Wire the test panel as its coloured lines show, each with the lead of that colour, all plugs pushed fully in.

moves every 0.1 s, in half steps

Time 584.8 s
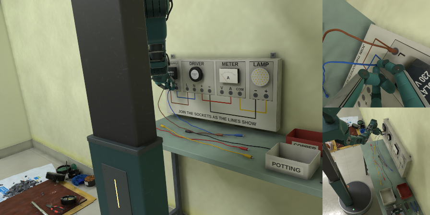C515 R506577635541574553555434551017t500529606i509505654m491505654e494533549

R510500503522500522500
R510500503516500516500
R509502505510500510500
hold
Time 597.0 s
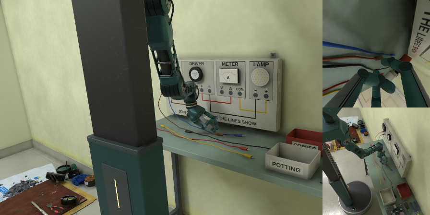C515 R554621568563569466561428467032t500530607i519511652m481511652e508551522

R504534497
R504524505
R504512509
R505502512
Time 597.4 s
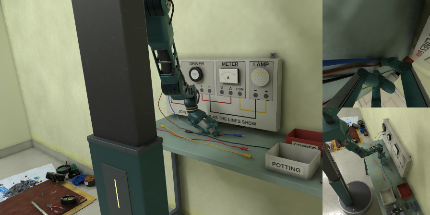C515 R555625569564569466561428467032t500530607i519511652m481511652e509550524

R504498509
hold
hold
hold
hold
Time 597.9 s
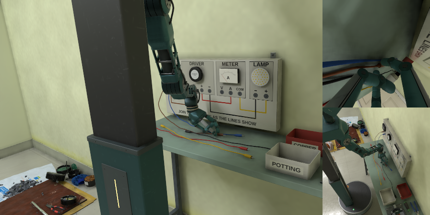C515 R556625570563569466561428467032t500530606i519511652m481511652e509549525

Ri489494500m511494500
hold
Ri488493498m512493498
Rm507496498
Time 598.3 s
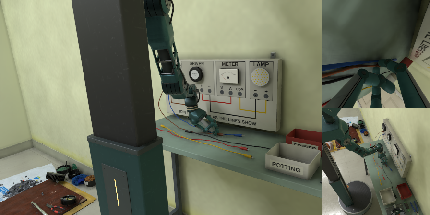C515 R556624570564569466561428467019t500530607i512507654m492505652e509549525

hold
Ri488493495m505497498
Ri488493494m507496497
Rt500500499m509495496
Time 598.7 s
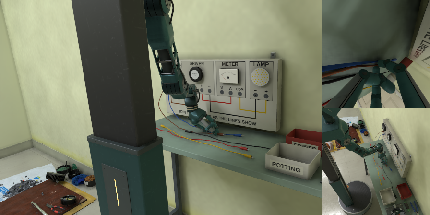C515 R556624570564569466561428467018t500529607i511506654m492505653e509549525

Rm512493494
Rm514492492
Rm515491490
hold
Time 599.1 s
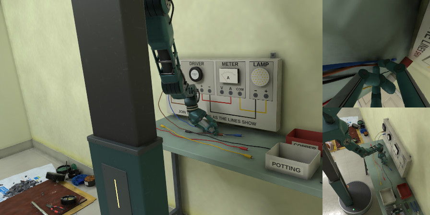C515 R556624570564569466561428467017t500530606i512507654m493504653e509549525

hold
R499504497499500502500t500500501i506503500m490506500
Ri510506500
Ri511506500m490506500
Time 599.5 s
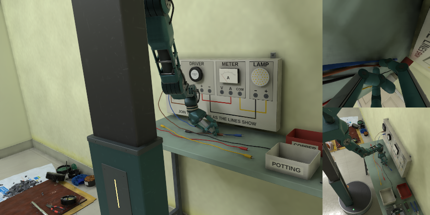C515 R555625570563569466561428467026t500530607i517510653m486508652e509549525

Ri508505500m491505500
Rt500500499i501501500m496502500
Rt500500498i498499499
hold
Rt500499500i498499499
Rt500500501
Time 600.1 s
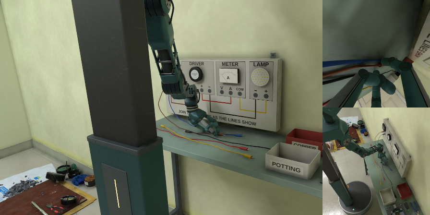C515 R555625570563569466561428467032t500530606i519511653m481511652e509549525

hold
Rt500500501
hold
R500498500
R500486500
R500472500
R499460502
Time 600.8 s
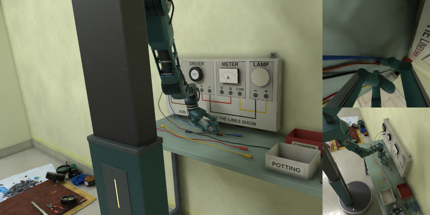C515 R555622570563570466561428467032t500529606i519511653m481511652e509549524

R496456503
R494460503
R494466503
R496480503
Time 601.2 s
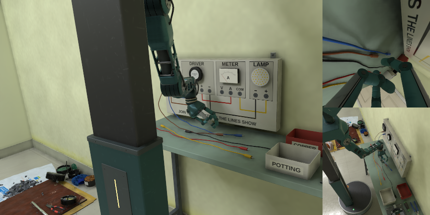C515 R554614570563570466561428467032t500529606i519511653m481511652e508550522

hold
hold
hold
R501500498500488500500
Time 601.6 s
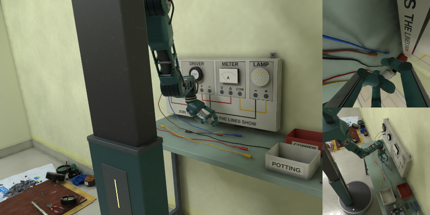C515 R554613571563570466561428467032t500529606i519511653m481511652e508550523

R501500498500476500500
R499500497500474500500
R499498497500478500500
R501498498500486500500
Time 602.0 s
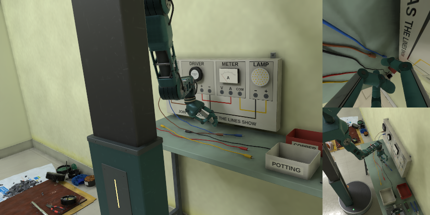C515 R554613570568570478566428478032t500529606i519511653m481511652e506553518

hold
hold
R500502500
R500504500
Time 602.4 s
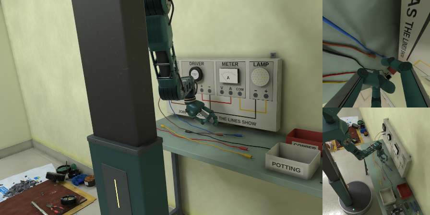C515 R555613571568570478566428479032t500529606i519511653m481511652e506553517

R499522493
R500542488
R498550487498500499500
R498546492
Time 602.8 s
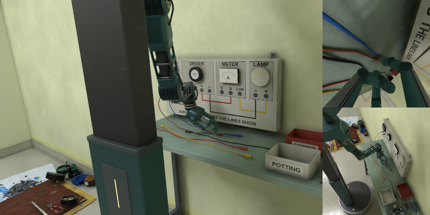C515 R554621568569569478566428480032t500529606i519511653m481511652e506553517

R501536498
R503524504
R506510510
R508502511
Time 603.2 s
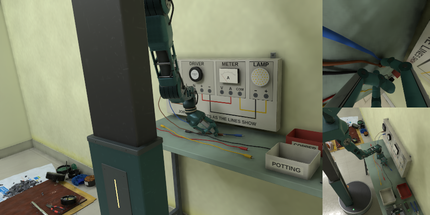C515 R555625570569569478566428479032t500529606i519511652m481511652e507552519

hold
hold
hold
hold
hold
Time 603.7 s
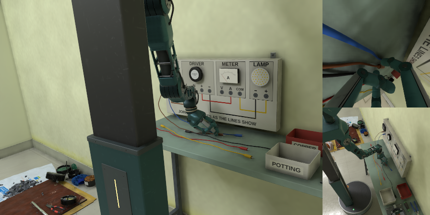C515 R556625570569569478566428479032t500529606i519511652m481511652e507552520

Ri491495500m509495500
Ri489494500m511494500
Ri488493499m512493499
R499502497500500500500i490494497
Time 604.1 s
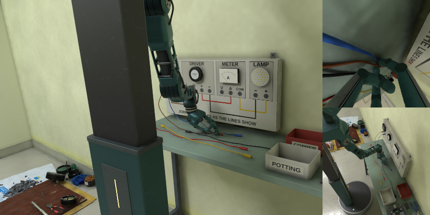C515 R556624571569569478566428479020t500529606i513508655m491505652e507551520

hold
Ri490494495m504498498
Ri486492493m505497497
Rm507496496
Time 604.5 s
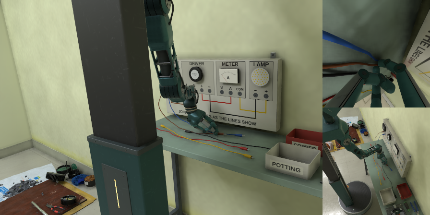C515 R556624571569569479565427479017t500529606i512507654m492504652e507552520

Rm509495494
Rm511494493
Rm512493492
hold
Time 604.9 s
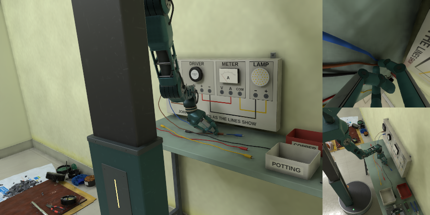C515 R556624571569569479565427479017t500529606i512507654m493504652e507552520

hold
hold
R499506497
Rt500500499i489494493m502499499
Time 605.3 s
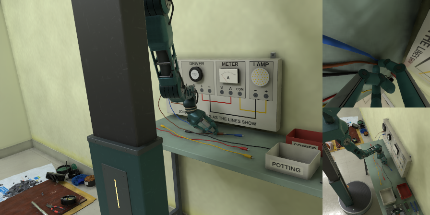C515 R556624571570569479565427479015t500529606i512507654m495503650e507552520

Rt500500498i487493492
Rt500500499m503498498
Rm504497498
Rt500500501m507496496
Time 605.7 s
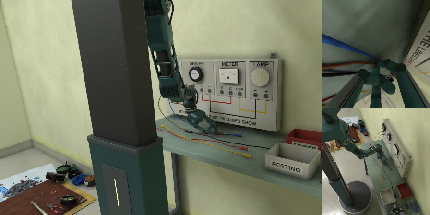C515 R556624571569569479565427479016t500529605i511506653m494503651e507552520

Rm508495495
hold
hold
hold
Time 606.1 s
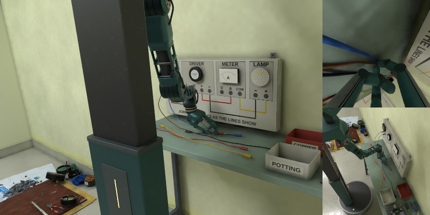C515 R556624571569569479565427479016t500529606i511506653m494503651e507552520

hold
hold
Rt500500499i502501499m492505501
Ri510506499m490506499
hold
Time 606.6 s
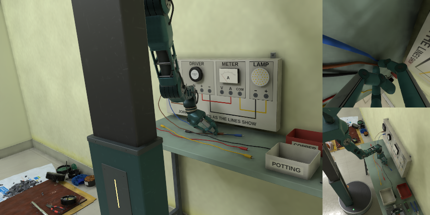C515 R556625570569569478566427479020t500529605i513507652m490506650e507552520

Rt500500501i512507500m488507501
Ri503502500m493504502
Ri499499500m497502502
Rt500500501
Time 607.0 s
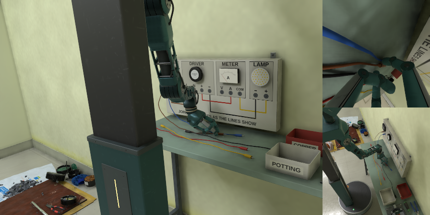C515 R556625570569569478566428479034t500529606i521512652m480511651e507552520

hold
hold
R500484500
R500470500m500500501
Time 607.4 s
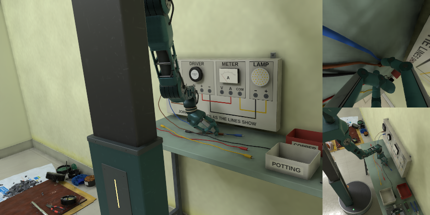C515 R556624570569569478566428479032t500529607i519511652m481511652e507552520

R496460500
R493456501499500502500
R492458502
R495466502
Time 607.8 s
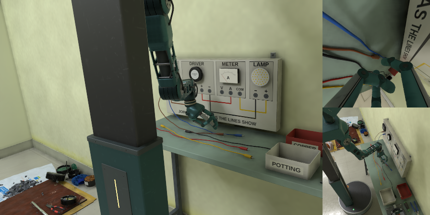C515 R555615571568570478567428479032t500529607i519511652m481511653e506553518

R497480501
hold
hold
hold
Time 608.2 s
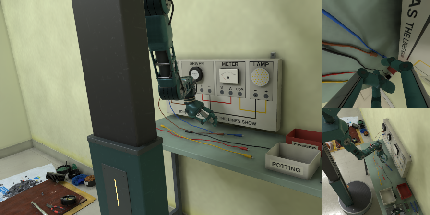C515 R554613571568570478567428480032t500529607i519511652m481511653e506553517

R502500501501494498500
R503500502501488498500
R504502500500486500500
R504502500500488500500
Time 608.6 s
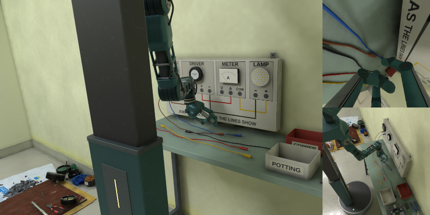C515 R555613571570569484568428484032t500529607i519511652m481511653e505553516

R503500499500492500500
hold
R500500500
hold
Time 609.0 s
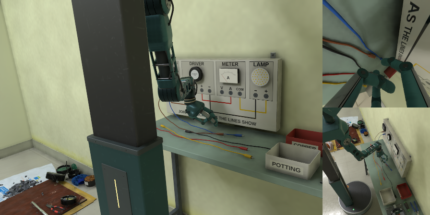C515 R555613571571569485568428486032t500529607i519511652m481511653e505554515

R502502501500502500500
R510510499500512500500
R518522496500522500500
R525530496502530501500
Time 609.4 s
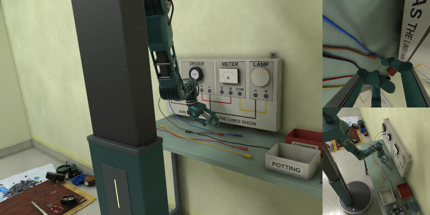C515 R557616570569569478566428479032t500529607i519511652m481511653e507553517

R528534495502532501500
R523534497500526500500
R514530496500518500500
R500524488
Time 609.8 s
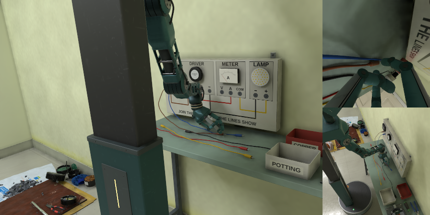C515 R561623569564569467561428468032t500529607i519511652m481511653e511549525

R491518479
R484510468
R484500468
R490494481i499499501
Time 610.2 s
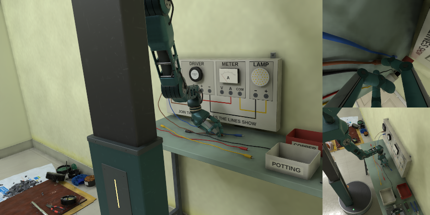C515 R558624563564570467562428468033t500529607i520511652m481511653e509552519

R497486501i498499501
R494470515i498499500
R484456521
R474454522i500500499
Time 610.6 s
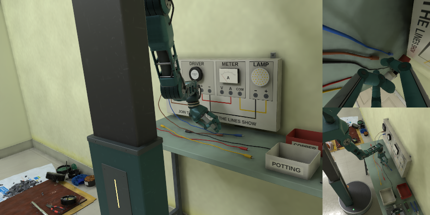C515 R556617566564570467562428468031t500529607i518510653m481511653e508552518

R472460521
R483474514
R494490506
hold
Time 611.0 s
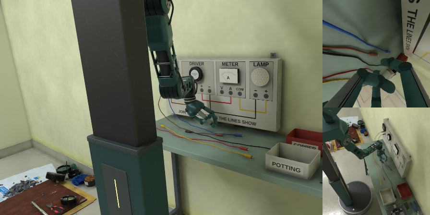C515 R553613569564570467562428468032t500529607i518511652m481511653e507552520

hold
hold
R503498504500508500500
R505498507500512500500
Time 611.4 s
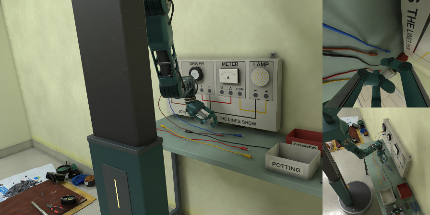C515 R554613569563570465561428466032t500529607i518511652m481511653e507551521

R507498508500510500500
hold
hold
hold
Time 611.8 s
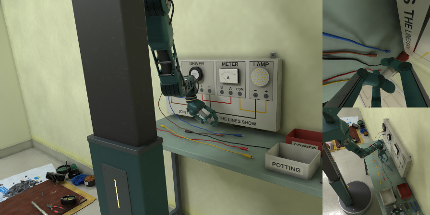C515 R554613570562570463560428464032t500529607i518511652m481511653e508550523

R498500499
hold
R501514498
R505536496
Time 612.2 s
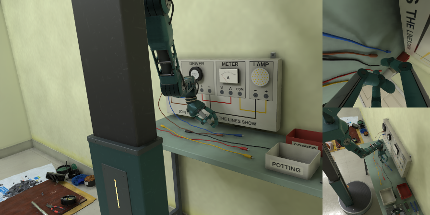C515 R554615570562569463560428464032t500529607i518511652m481511653e508550523

R507548495
R505544496500498500500
R503534499
R500528500
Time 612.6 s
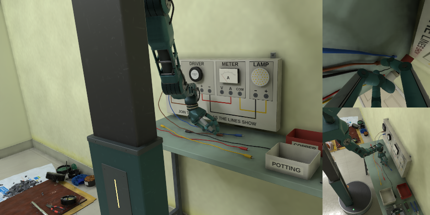C515 R555623569562569463560428465032t500529607i518511652m481511653e509549525

R500518500
hold
R500502500
hold
hold
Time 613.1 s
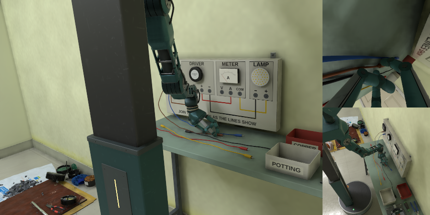C515 R555625569562569464560428465032t500529607i518511652m481511653e509549525

Ri489494500m512493499
hold
Ri489494499m512493498
Ri489494497m511493497
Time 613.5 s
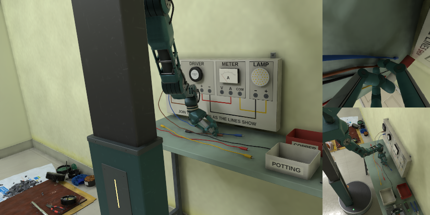C515 R555625569562569464560428465018t500529607i510506653m490506653e509549525

Ri486492494m514492494
Ri484491492m516491493
R501504498499500502500i481489489m518490490
Rt500500499i480488487m520488487
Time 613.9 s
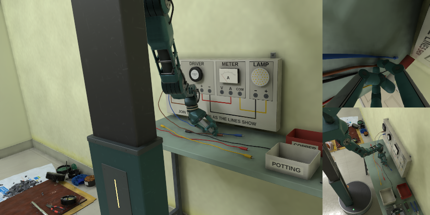C515 R555624569562569464560428465017t500529607i509505654m491505654e509549526

Rt500500498m519489487
R501506498
hold
Rt500500501
R501502498
R499482502500496500500
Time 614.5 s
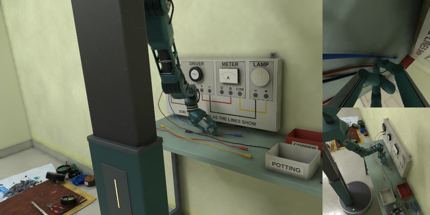C515 R555624569562569464560428465017t500529606i509505654m491505654e509549526

R497460505502492501500
R489448512504482500500
R479450518505472498500
R470454525506464497500
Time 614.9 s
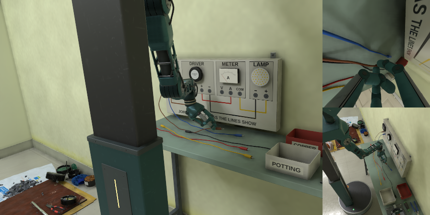C515 R553615572566570473564429471017t500529606i509505654m491505654e506552520

R469454531506462497500
R466456536507462499500
R464458539506460501500
R463458541506460501500
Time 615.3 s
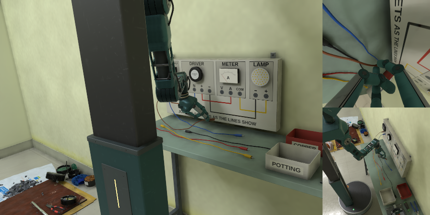C515 R546606579571571496570430486017t500529606i509505654m491505654e502554515

R462458543507462499500
R461460545508462502500
R460460546508462502500
R459460548508462502500
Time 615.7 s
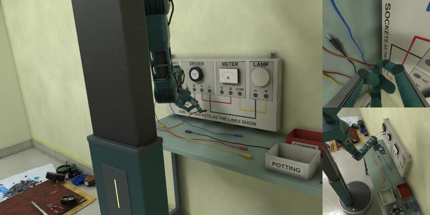C515 R538598589568571520572431502017t500529606i509505654m491505654e500554514

R460458551507460504500
R460458551507460504500
R460460551507462504500
R458462550504462505500
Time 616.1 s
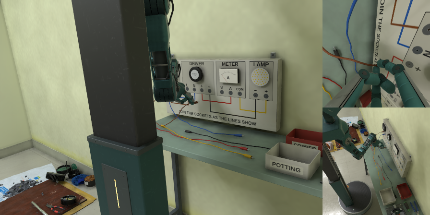C515 R529589600557571541571432518017t500529606i509505654m491505654e500554516

R460460551504462505500
R460460551506460506500
R462460552506462506500
R468466544504468505500
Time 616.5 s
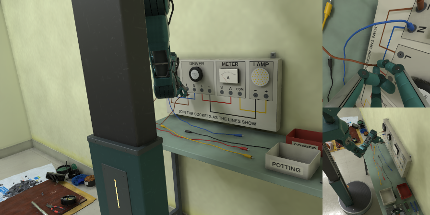C515 R520581611541571557566433535017t500529606i509505654m491505654e500551523

R474474534503476504500
R485486519503486504500
hold
hold
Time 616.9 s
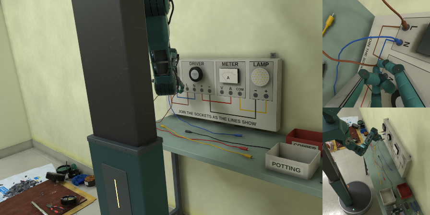C515 R516578616532571563563434542017t500529606i509505654m491505654e501549526

hold
hold
hold
hold
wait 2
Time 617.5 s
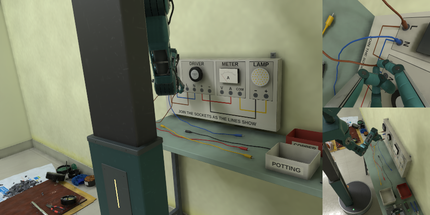C515 R516578616533571563563434541017t500529606i509505654m491505654e501549526

R512498511
R521496523
R523496524
R515500518498500499500
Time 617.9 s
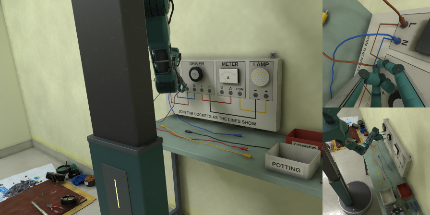C515 R519577619533571563563434541017t500529606i509505654m491505654e502548529

R511500513
R508498509
hold
hold
